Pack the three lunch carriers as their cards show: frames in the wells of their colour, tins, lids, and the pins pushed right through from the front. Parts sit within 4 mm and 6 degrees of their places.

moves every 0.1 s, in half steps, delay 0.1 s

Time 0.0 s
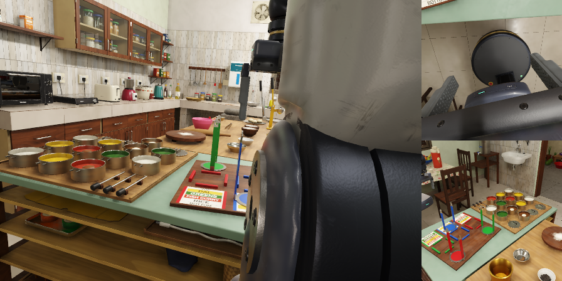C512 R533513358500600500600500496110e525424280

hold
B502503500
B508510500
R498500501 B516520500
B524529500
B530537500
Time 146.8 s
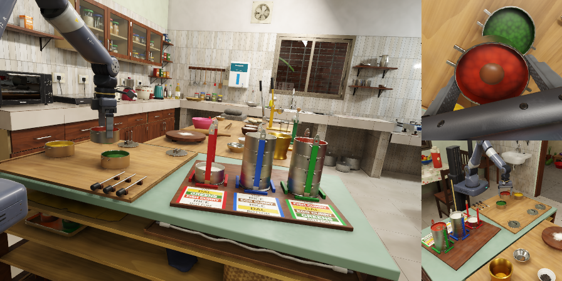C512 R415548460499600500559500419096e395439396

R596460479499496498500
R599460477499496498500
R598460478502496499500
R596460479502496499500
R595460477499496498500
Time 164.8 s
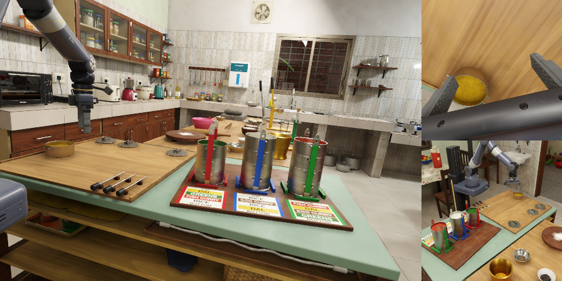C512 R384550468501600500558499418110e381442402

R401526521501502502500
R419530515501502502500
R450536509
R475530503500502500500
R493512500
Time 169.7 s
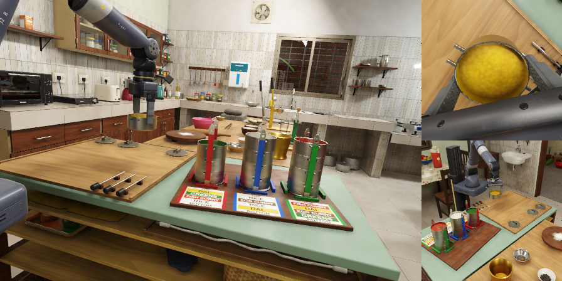C512 R451532453499600500564500423096e410438389

R598464478502498499500
R599462477502496499500
R597464476
R597464476499498498500
R597464476500496500500
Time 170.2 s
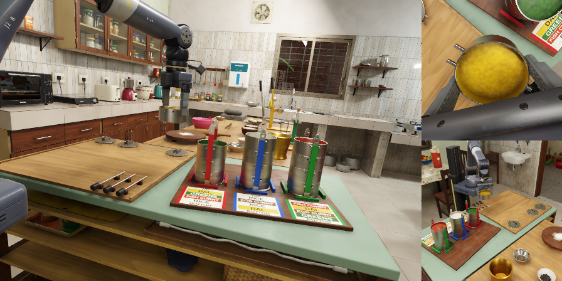C512 R476523447500600500566500425096e419442388

R599462477500496500500
R592468477
R585474480500498497500
R561496485
R537514490500498500500
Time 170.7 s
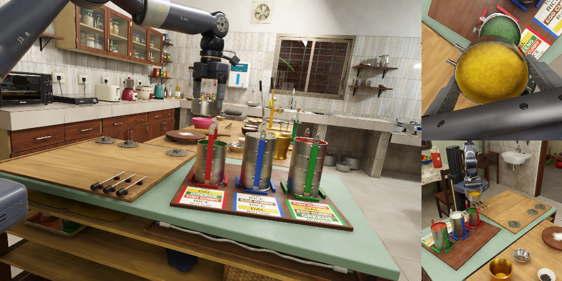C512 R501515441500600500568500427096e434453389

R516514495
hold
hold
hold
hold
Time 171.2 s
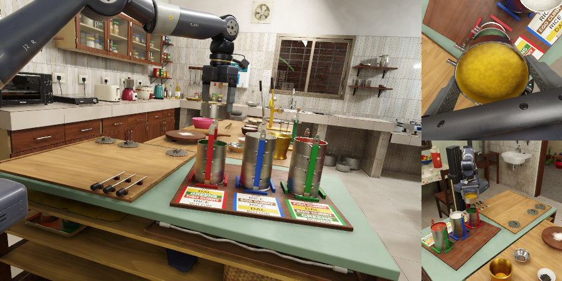C512 R507517440500600500569500428096e438457390

hold
R494498499
hold
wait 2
R497516500
R497538500
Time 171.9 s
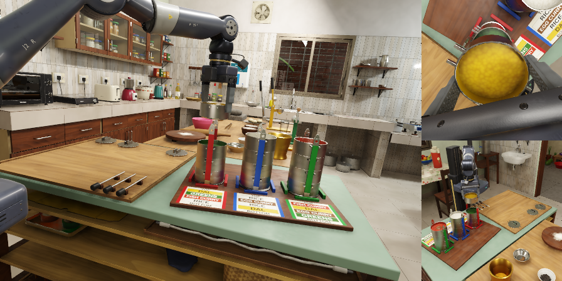C512 R506518440500600500569500428096e438457390

R497556500
R499564498
R499560498
R499550498
R497532500
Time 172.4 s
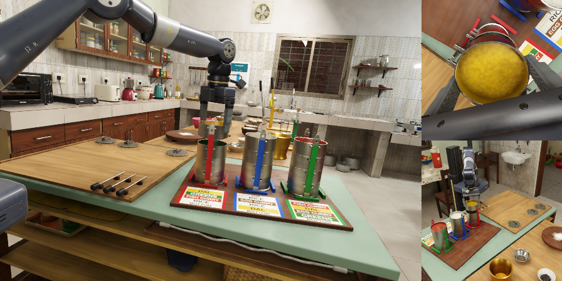C512 R506535440500600500569500428096e439459391

R497520500
R499508498
hold
R499496498
hold
R499498498500502500515
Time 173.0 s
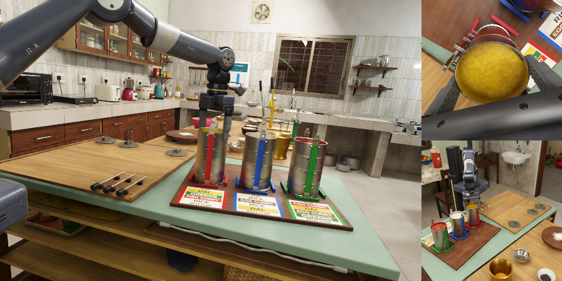C512 R506538440500600500569500428096e440460392

hold
hold
hold
R497494500
R497468500
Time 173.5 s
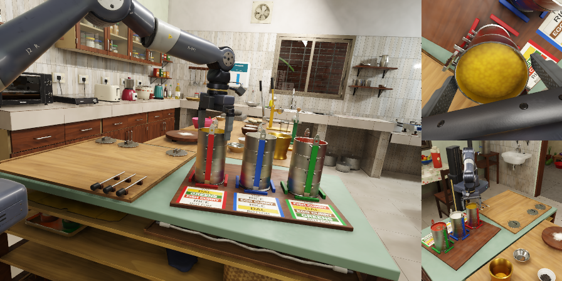C512 R506538440500600500568500427110e440460392

R494442502502498499460
R476430515502496499460
R457436529502494499460
R436466545502492496460
R422500552502492496460
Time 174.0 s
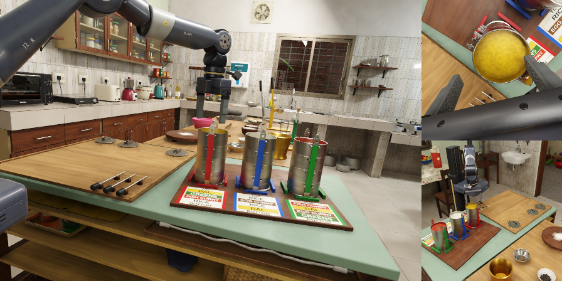C512 R500524445501600501571500429084e433453392

R415518557503490498462
R417522559503490498500
R415524560505490496500
R414524558505490496500
R414524558506490498500
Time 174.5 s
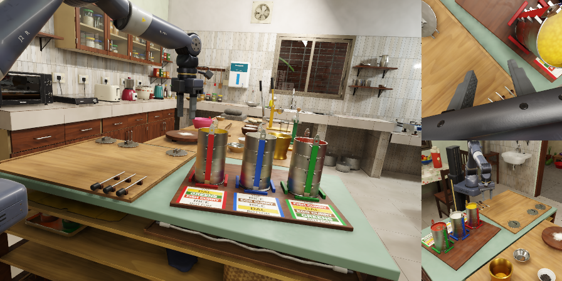C512 R478529461504600504577499436042e421449397

R413524561506490498500
R415524560503490498500
R417524559503490498500
R415526560506490498500
R415524557506490498500
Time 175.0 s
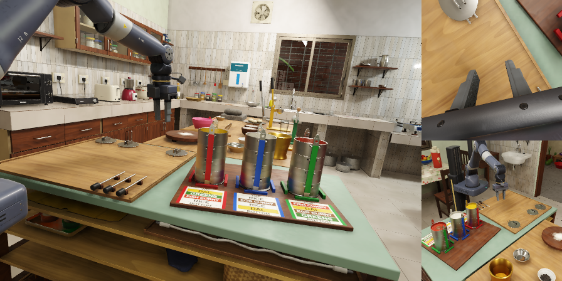C512 R457536477506599508582499443042e413449403

R414524558506488498500
R417524559503488498500
R418524558503490498500
R417524559506490498500
R412524559506490498500
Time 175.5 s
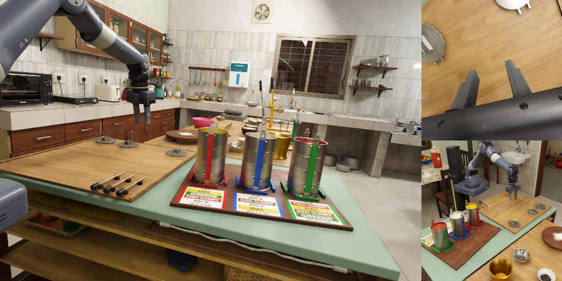C512 R432543495508599513588499452042e401455414

R415524557506490498500
R417524559506490498500
R415524560504490499500
R417524559504490499500
R417524559506490498500
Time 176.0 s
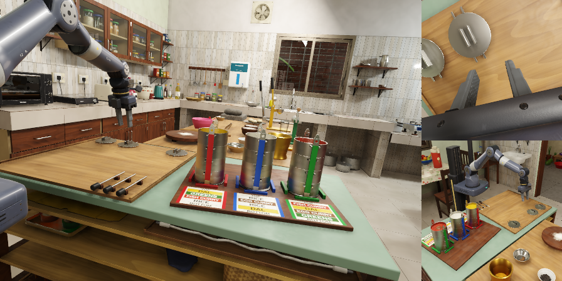C512 R411550510508598518592499460042e393463422

R415522557507490500500
R415524557507490500500
R418526558504490499500
R423528554504490499500
R444534539504492499500
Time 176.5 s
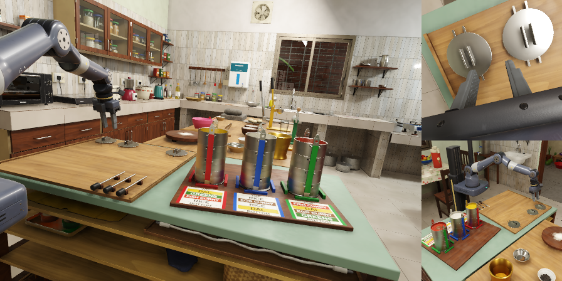C512 R388557527508597523595500469042e382479432

R470534520
R490520507
hold
hold
hold
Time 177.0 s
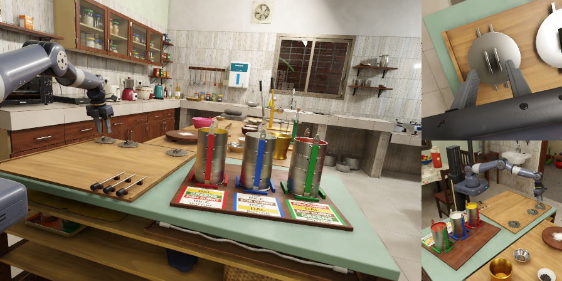C512 R380564533507597524596500472042e378491436

hold
hold
R503498498
R505498496
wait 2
R502498499
R502500499
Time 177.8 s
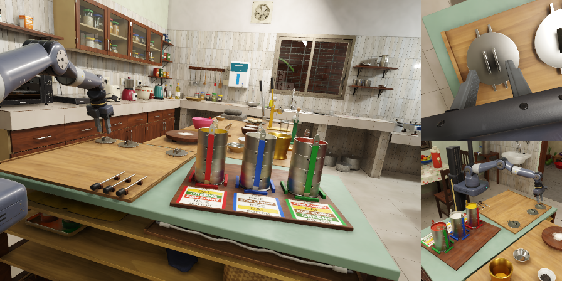C512 R380563533507597525596500472042e378490435

R505518504
R507538510
R505544511500498500500
R503534508
R502516503
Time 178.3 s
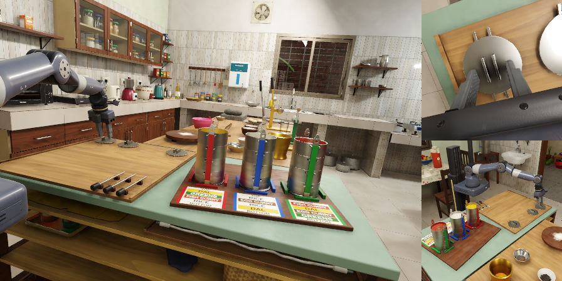C512 R381570535507597524596500473042e379498437

R502504499
hold
R502498499500500500467
R502498499
hold
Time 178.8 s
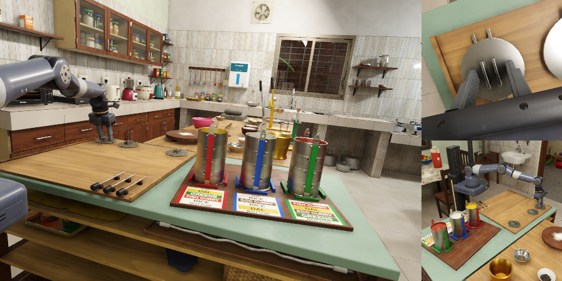C512 R381573536507597525596500473039e379501438

hold
hold
hold
R502496496
R505478494
